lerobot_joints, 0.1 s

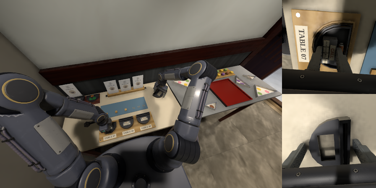R joints 24 50 13 83 -40 49 -113, 529 -333 13, 0 0 -100, 83 56 0, 95. L joints -15 36 -6 133 -48 22 -35, 317 152 34, 0 0 -100, 100 -2 0, 27. Torso joints 525. Base. Camera 45 -20 727, 58 -16 -80, -26 -97 0
{"right_j1.pos": 24.5, "right_j2.pos": 49.7, "right_j3.pos": 13.1, "right_j4.pos": 83.2, "right_j5.pos": -39.8, "right_j6.pos": 49.2, "right_j7.pos": -113.2, "right_grip.pos": 86, "left_j1.pos": -14.8, "left_j2.pos": 35.7, "left_j3.pos": -6.4, "left_j4.pos": 132.9, "left_j5.pos": -48.2, "left_j6.pos": 22.1, "left_j7.pos": -35.3, "left_grip.pos": 25, "t1.pos": 525.1, "forward.pos": 0.0, "left.pos": 0.0, "turn_left.pos": 0.0}

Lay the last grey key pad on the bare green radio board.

{"right_j1.pos": 24.5, "right_j2.pos": 49.7, "right_j3.pos": 13.1, "right_j4.pos": 83.2, "right_j5.pos": -39.8, "right_j6.pos": 49.2, "right_j7.pos": -113.2, "right_grip.pos": 60, "left_j1.pos": -14.9, "left_j2.pos": 35.8, "left_j3.pos": -6.4, "left_j4.pos": 132.9, "left_j5.pos": -48.2, "left_j6.pos": 22.0, "left_j7.pos": -35.3, "left_grip.pos": 38, "t1.pos": 525.1, "forward.pos": -0.1, "left.pos": -0.1, "turn_left.pos": 0.0}
